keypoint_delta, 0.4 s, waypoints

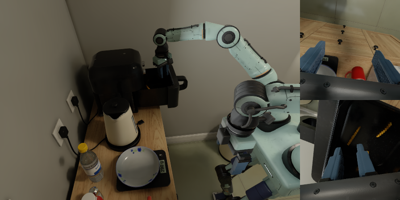R 44 551 879, 6 99 10, -82 10 -56, 29. L 209 495 311, 0 100 0, 9 0 -100, 94. Camera 739, -4 64 76, 100 6 0

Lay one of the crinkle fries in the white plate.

R477547506516498489499498533 L500500500
